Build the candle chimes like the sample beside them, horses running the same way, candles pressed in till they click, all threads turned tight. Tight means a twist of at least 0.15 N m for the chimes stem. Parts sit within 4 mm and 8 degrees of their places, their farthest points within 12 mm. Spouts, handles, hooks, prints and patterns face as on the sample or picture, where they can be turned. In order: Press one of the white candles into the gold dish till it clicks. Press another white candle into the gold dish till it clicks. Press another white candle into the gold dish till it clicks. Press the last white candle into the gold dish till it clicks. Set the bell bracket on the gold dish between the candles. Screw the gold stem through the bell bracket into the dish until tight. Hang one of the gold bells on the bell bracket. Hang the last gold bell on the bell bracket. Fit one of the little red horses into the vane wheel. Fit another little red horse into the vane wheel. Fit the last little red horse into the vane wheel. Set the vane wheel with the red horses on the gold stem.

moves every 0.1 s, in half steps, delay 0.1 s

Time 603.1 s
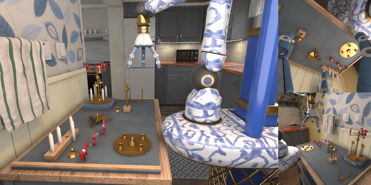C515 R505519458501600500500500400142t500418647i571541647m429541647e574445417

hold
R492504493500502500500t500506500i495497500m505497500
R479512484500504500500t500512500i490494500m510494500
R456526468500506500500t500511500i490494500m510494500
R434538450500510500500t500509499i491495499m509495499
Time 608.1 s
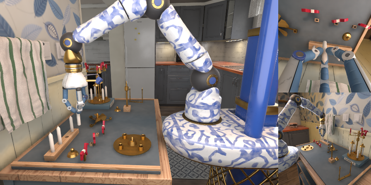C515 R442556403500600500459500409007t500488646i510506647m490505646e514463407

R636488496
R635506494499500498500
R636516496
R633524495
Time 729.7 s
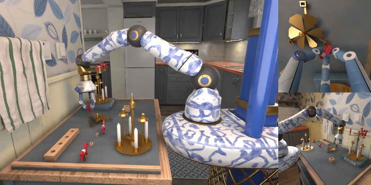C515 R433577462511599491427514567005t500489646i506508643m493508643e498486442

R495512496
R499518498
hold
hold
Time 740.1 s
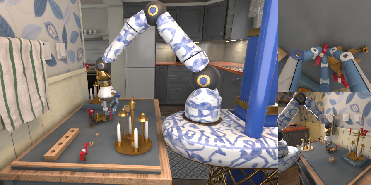C515 R460580453506600505405508470004t500485647i505504646m493504645e516464437

R500502500
R500500500
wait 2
R500500500500498500500t500507497i496495497m504496497
Rt500499500i499500500m501500500
Ri501500500m499500500
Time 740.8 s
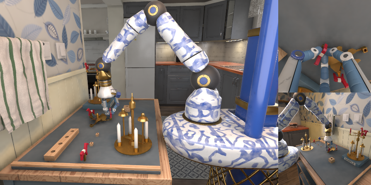C515 R460580453506600505405508469004t500485647i505504646m493504645e516464437

Rt500499500i501501500m498501500
Rt500499500i502501500
R500498500t500498500i503501500m498501500
R500480500t500492499i512506500m490506500
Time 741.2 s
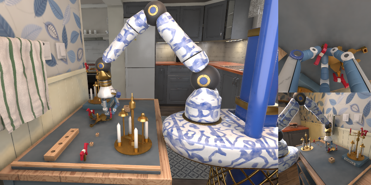C515 R460580453506600505405508469009t500483647i507506646m491505646e516464437

R500460500t500487499i516508500m485508500
R501442497500502500500t500487500i517509501m484509501
R501436490t500493500
R497442463498508501500t500498500
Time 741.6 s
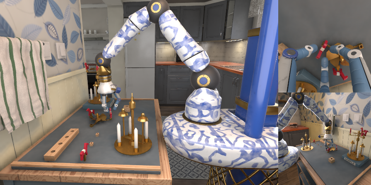C515 R460573453506600505405507469036t500471647i521513646m479512646e520461436

R493458428499512503500
R491478397499518503500
R488492375499522503500
R490502370498524504500
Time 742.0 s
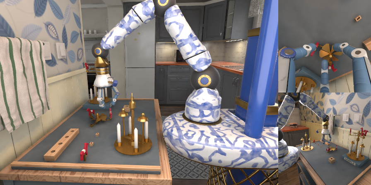C515 R459564439505600505403506478046t500469647i527516647m474515647e524457429

R488508366498524504500
R490512365495524503500
R489514368495524503500
R489516368496524505500e476514458
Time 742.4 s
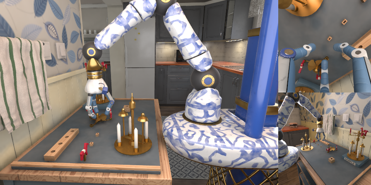C515 R457565411503600503400503495046t500469647i527516647m474515647e522457419

R489518368498524504500
R490520374497522502500
R492520385497520502500
R493516412497516502500
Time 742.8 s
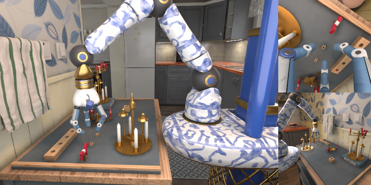C515 R454569383502600502401502512046t500469647i527516647m474515647e516461408

R497510442498512504500
R497504471
hold
R500500500
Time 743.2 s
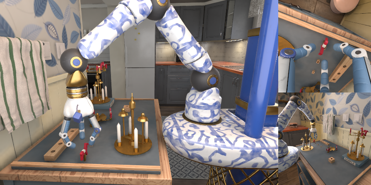C515 R453571369500600501402500521046t500469647i527516647m474515647e513464401

hold
R501502502t500503500i497498500m502499500
R499510503t500505500i495497500m504497500
R498520501499498498500t500505500
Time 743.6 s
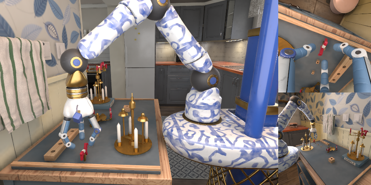C515 R453572369500600500402500521045t500469647i526516647m474515647e513464401

R498528501t500505500i495497500m504497500
R498534501498498501500t500505500i495497500m505498500
R500532500t500505500i495497500m505498500
R500526500t500505500i495497500m505498500
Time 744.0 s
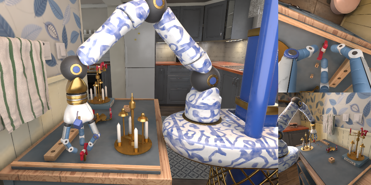C515 R453577369500600499402501520033t500476647i520512647m479512647e511467401

Rt500505500i495497500m504497500
R500504500t500505500i495497500m504497500
Rt500505500i495497500m504497500
Rt500505500i495497500m505497500
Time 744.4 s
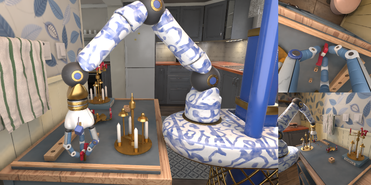C515 R453581369500600499402500520020t500482647i515509647m484509647e509468401

Rt500505500i495497499m505498500
Rt500501500i494496499m505497500
Rt500499499i499499499m505497499
R500498500t500499499m506496499
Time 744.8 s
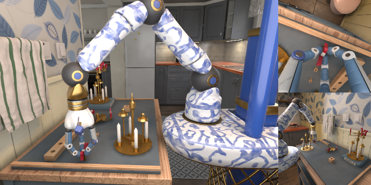C515 R453581369500600499402500520011t500486647i510507647m488507647e509468401

R500482500m505496499
R499462503500502500500t500503499i497498499m502498499
R497450515500510500500t500507497i492495496m505496496
R494446533500522500500t500511495i488492493m510494493
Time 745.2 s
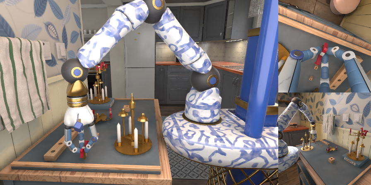C515 R453577369500600499402500520009t500484647i509506646m493505647e511466401

R489450566497546499500t500512495i488492493m511492492
R483456599496568498500t500512495i490492494
R480470618495580499500
R477482621495584499500
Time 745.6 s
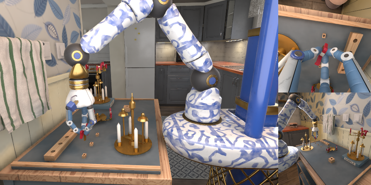C515 R450567383500600498413501550004t500485646i506505645m494505646e516461407

R477490621496586498500m510492493
R477498624495586496500
R478508623495584496500
R479518620495582496500
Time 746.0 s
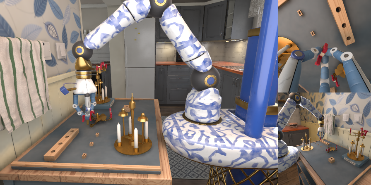C515 R446564408499600494459505591004t500486647i506505646m494505646e516460414

R480530610496576498500
R482542593496564498500i492491493m509491493
R488544560499542498500
R494538526500518500500
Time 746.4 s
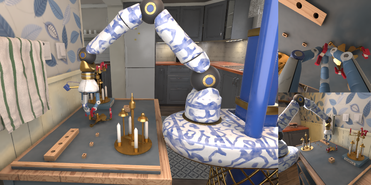C515 R441570431498600491513509599004t500485647i506505646m494504646e510465421

R500524507500506500500
hold
hold
R502498499
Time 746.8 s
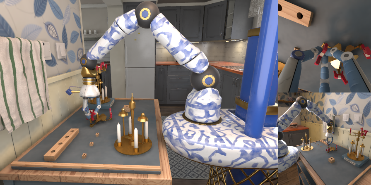C515 R441576435498600491522509597004t500485647i506504645m494504646e507468422

hold
R501502502500496496500
R499506503499494491500t500512494i493491495m508491494
R499514503
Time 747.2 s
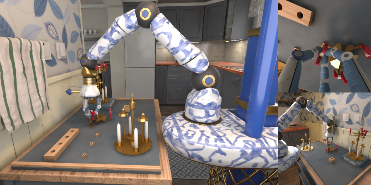C515 R441576435499600491521509597004t500485647i506504645m494504646e507469422

R500520500499498498500
R502514499
hold
R500500500
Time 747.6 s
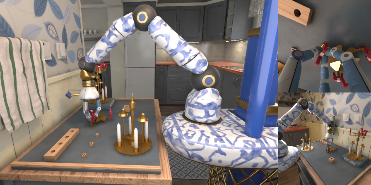C515 R441579435502600491519509598004t500485647i506504645m494504646e505471423

hold
hold
R500502500
R500504500
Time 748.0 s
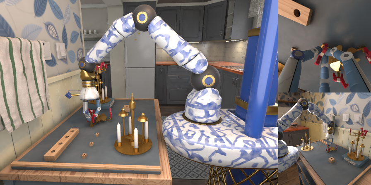C515 R441579435502600491519509598004t500485647i506504645m494504646e505471423

R500504500
hold
Ri494491494m507490494
hold
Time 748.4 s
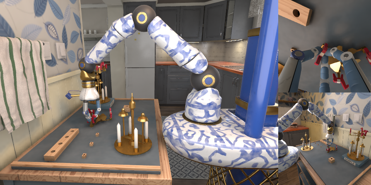C515 R441580435502600491519509598004t500485647i506504645m494504646e504471423

R500500500
R500504500
R500506500t499513493i495491495
hold
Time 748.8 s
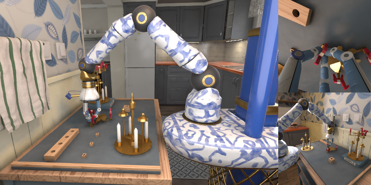C515 R441580435502600491519509598004t500485647i506504645m493504646e504471423

R500502500
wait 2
Rt500510495i496494497m505494496
Rt500503499i499498499m502498499
Rt500499500i501500500m499500500
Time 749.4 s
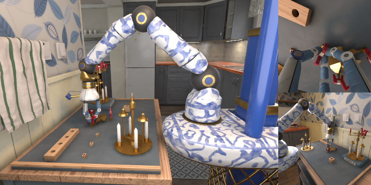C515 R441581435502600490519509598004t500485647i506504645m493504646e504472423

Rt500499500i501501500m499501500
Rt500499500i502501500m498501500
R500498500t500498500i502501500m498501500
R500484500t500495499i507504500m493504500e507492505
